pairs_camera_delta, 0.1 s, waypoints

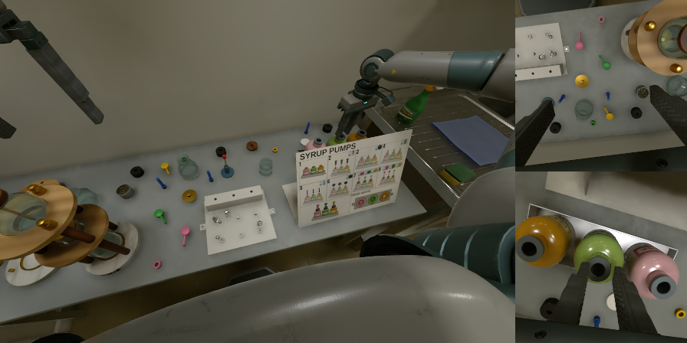R 348 -161 740, 0 57 82, -93 31 -21, 32. L -354 -85 310, 0 57 82, -97 21 -15, 128. Base. Head -15 55. Camera 1487, 0 -57 -82

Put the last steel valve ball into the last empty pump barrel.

R: position x=-70 y=+16 z=-47 rotation rx=+0.1 ry=-0.2 rz=+0.4 | L: position x=-1 y=+1 z=+0 rotation rx=+0.1 ry=+0.0 rz=+0.0 | base forward=-1 left=+0 turn_left=+0.0 | head pan=-0.9 tilt=-0.2
